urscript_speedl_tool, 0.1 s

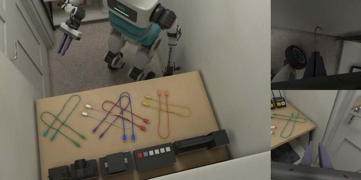R -381 1278 749, -45 57 -68, -83 0 56, 18. L 377 1866 843, 11 99 7, 49 0 -87, 3. Base. Camera 2255, 5 93 37, 100 -5 0

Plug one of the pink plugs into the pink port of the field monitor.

speedl(in_tool([0.000, 0.000, 0.000, 0.00, 0.00, 0.00]), a=5) # right
rq_move(220) # right
speedl(in_tool([0.000, 0.000, 0.000, 0.00, 0.00, 0.00]), a=5) # left
rq_move(255) # left
set_base([0.000, 0.000, -0.06])
